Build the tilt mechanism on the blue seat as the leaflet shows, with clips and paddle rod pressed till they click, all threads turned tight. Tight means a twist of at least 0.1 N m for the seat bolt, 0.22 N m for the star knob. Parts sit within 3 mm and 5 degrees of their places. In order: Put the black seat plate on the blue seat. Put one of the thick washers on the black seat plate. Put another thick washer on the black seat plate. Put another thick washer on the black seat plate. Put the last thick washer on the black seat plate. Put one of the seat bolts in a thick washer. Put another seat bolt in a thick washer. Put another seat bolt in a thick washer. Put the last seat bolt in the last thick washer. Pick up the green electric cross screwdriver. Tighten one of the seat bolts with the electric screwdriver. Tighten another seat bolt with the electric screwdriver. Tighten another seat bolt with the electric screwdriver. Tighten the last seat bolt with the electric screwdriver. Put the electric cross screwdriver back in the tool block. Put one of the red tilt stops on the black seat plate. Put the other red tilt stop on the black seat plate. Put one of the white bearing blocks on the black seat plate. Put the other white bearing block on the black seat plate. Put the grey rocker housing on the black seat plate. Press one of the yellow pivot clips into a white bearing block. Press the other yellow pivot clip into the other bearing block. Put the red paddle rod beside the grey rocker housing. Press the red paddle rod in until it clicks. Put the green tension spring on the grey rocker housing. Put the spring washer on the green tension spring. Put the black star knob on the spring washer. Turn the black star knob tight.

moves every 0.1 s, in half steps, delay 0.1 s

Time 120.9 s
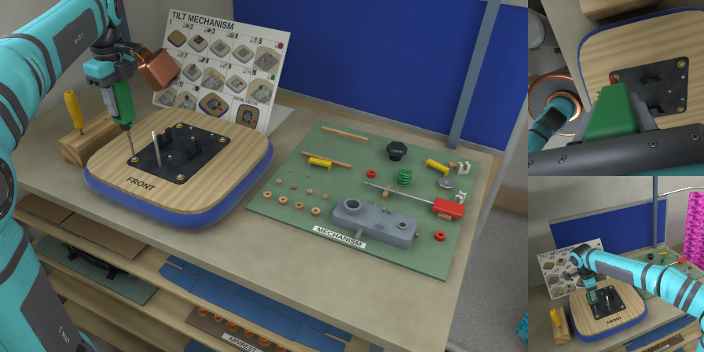C539 R420635479501600500549500587042

hold
hold
R501508498
hold
R499508497
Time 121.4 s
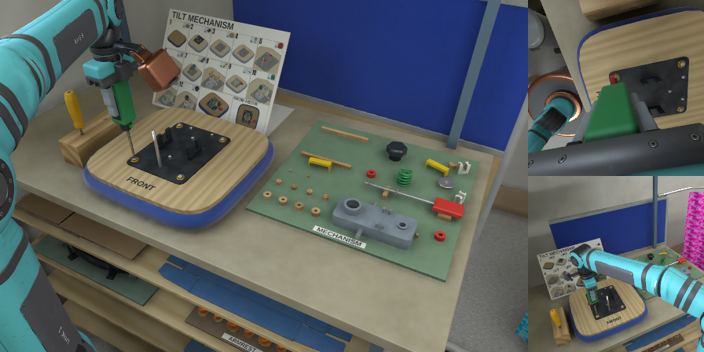C539 R420635479501600500549499587042

hold
R498508499
hold
hold
R501508498
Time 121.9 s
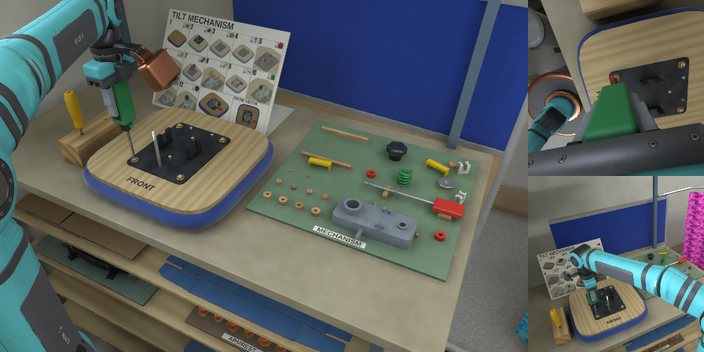C539 R420635479501600500548499588042

R499510497
hold
R499510497
hold
hold
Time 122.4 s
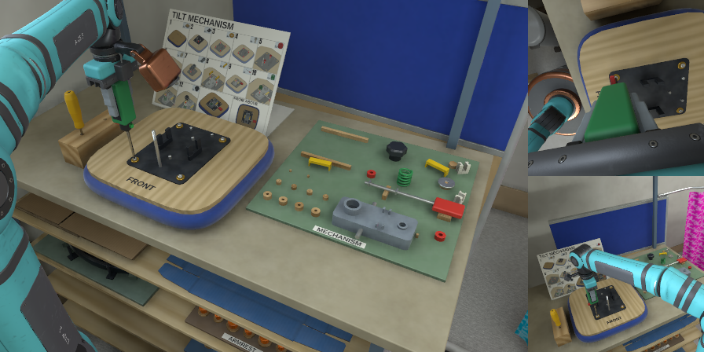C539 R420635479501600500547499588042

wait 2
R501504498
R501500498
R501498498499500502500
R499496497499496502500
R499496497500494500500
R499494497500492500500
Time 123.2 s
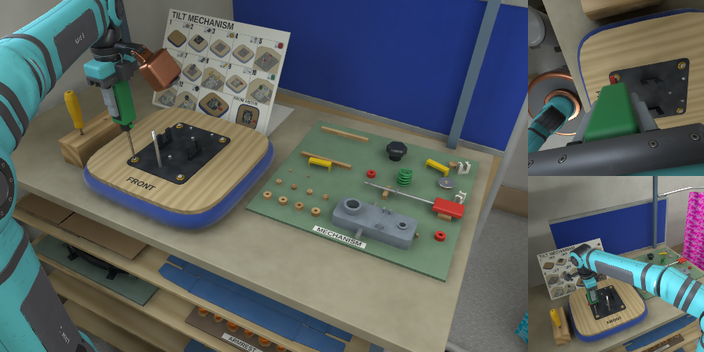C539 R420635479500600500547500589042

R499488497500492500500
R499484497
R499478497
R499478497
R499482497
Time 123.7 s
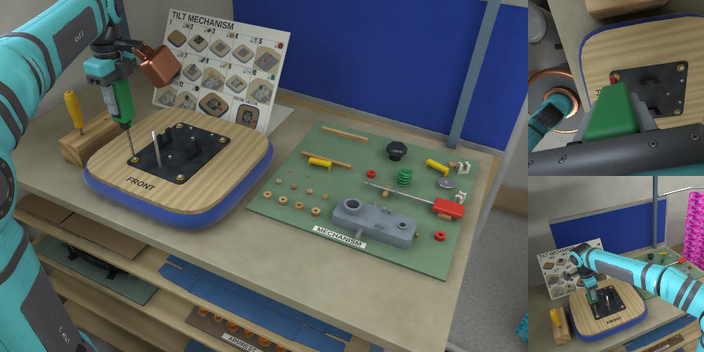C539 R420633479500600500543500590042

hold
hold
hold
R498488504
R492482510
R484472525
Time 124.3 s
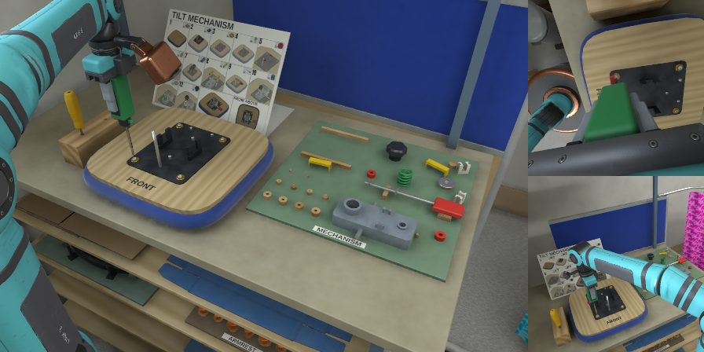C539 R420632480500600500543500590042

R471466544
R455462569500502500500
R443462587500504500500
R433464600
R428468606499504502500
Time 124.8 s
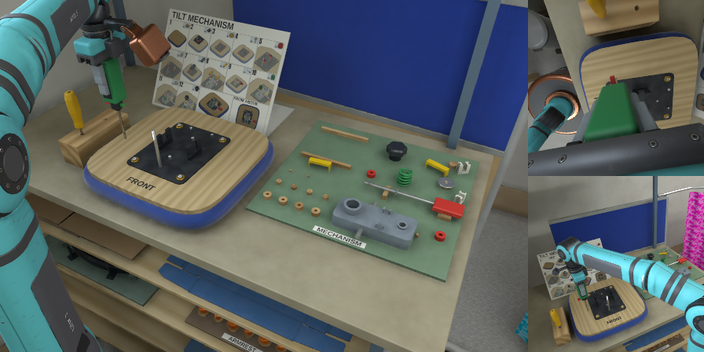C539 R412625492501600500544500590042

R427476608501506503500
R427486611
R428502609502506501500
R430518605
R438530591500504500500
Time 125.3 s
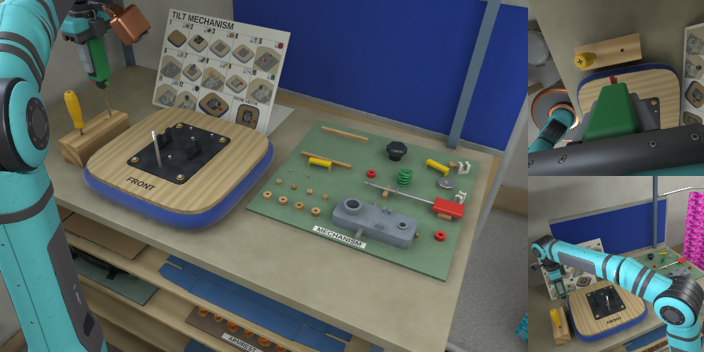C539 R399623512500600500547500588042

R449536577
R465534551
R478526531502502501500
R488516514
hold
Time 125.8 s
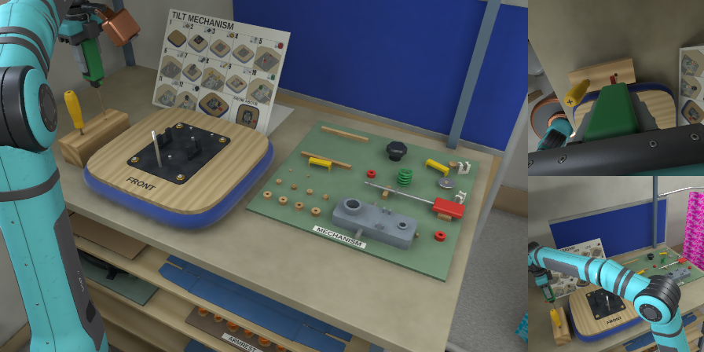C539 R391631525500600500549500587042

hold
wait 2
R499498497
R499504497
R497512496
R497520496
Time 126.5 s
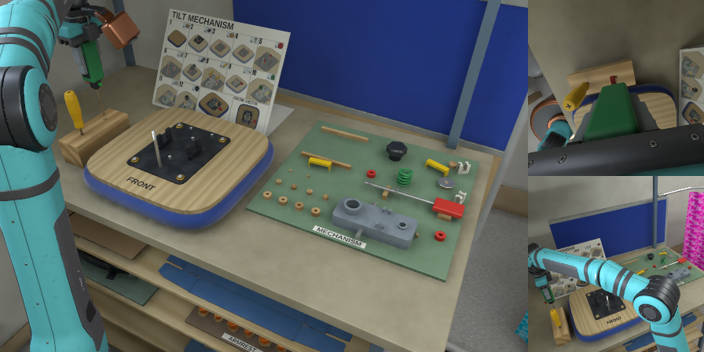C539 R390632525500600500549500587042

R499532497
R499546497
R501558498
R498564499
R499560497
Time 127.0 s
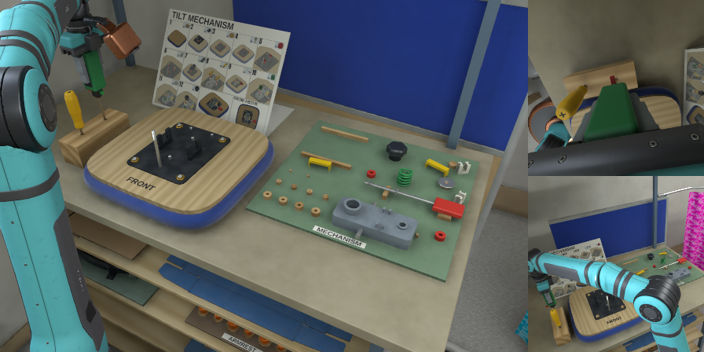C539 R390639525500600500549500587042

R498552499
R499538497
R499524497
R499512497
hold
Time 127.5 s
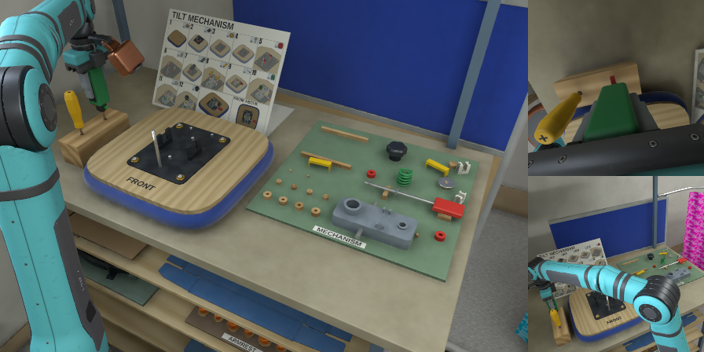C539 R390649525500600500549500587042

hold
R500498500500500500512
hold
hold
hold
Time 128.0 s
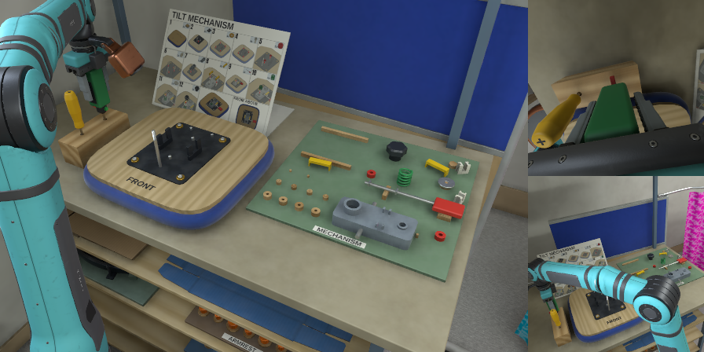C539 R390650525500600500549500587054

hold
R499488497
R499476497
R499450497
R499422497
R502394496
